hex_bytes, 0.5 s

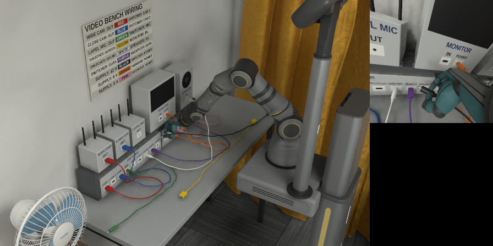R -80 1065 1635, -40 90 -18, -42 -1 91, 2, tips 15 28 90, 16 47 92, 6 38 53. Base. Camera 1174, 0 52 85, 100 0 0

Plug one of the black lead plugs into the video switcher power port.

8848C08345CF93BBA8FFF800800800800800800800800800800800800
